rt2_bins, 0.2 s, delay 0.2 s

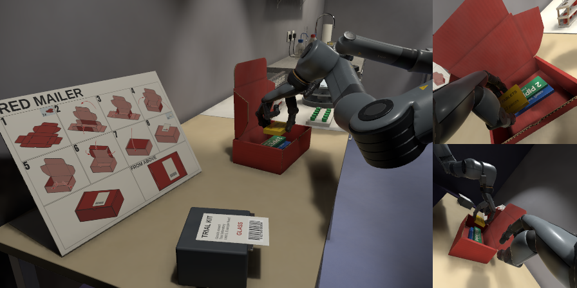R 545 -278 159, 28 48 -83, 42 71 56, 4, tips 17 32 123, 25 61 125, 6 44 75, -13 40 67. L 569 -30 109, -2 1 -100, -99 16 2, 46, tips 17 -16 123, 26 -79 125, 6 -79 124, -13 -42 56. Base. Camera 354 868 404, 39 -85 -36, -91 -41 -1

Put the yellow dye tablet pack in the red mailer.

0 128 128 128 128 128 128 243 128 128 128 128 128 128 128 128 128 128 128 128 130 127 127 128 128 128 171 128 128 128 128 128 128 128 128 128 128 128 128 128 128 128
